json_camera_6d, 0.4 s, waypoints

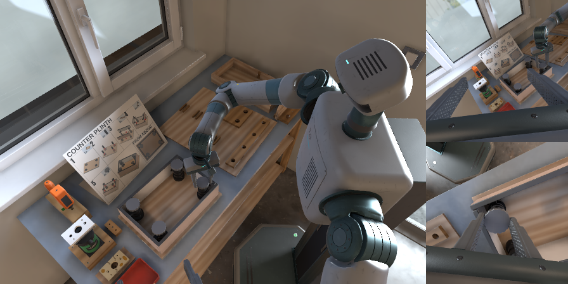R -43 165 1237, 0 62 78, -95 26 -20, 54. L -119 281 618, -41 -39 83, 91 -14 38, 128. Base. Camera 1205, 0 -62 -78
{"right": {"position": [-0.043, 0.165, 1.237], "rotation": [0.327, 0.742, -0.585, -0.945, 0.255, -0.204], "gripper": 0.054}, "left": {"position": [-0.119, 0.281, 0.618], "rotation": [0.028, -0.911, -0.411, 0.913, -0.145, 0.382], "gripper": 0.128}, "base": [0.000, 0.000, 0.000]}

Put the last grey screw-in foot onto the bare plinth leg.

{"right": {"position": [-0.043, 0.166, 1.238], "rotation": [-0.673, 0.573, -0.468, -0.739, -0.530, 0.415], "gripper": 0.044}, "left": {"position": [-0.118, 0.281, 0.618], "rotation": [0.029, -0.912, -0.410, 0.912, -0.143, 0.384], "gripper": 0.128}, "base": [0.000, 0.000, 0.000]}
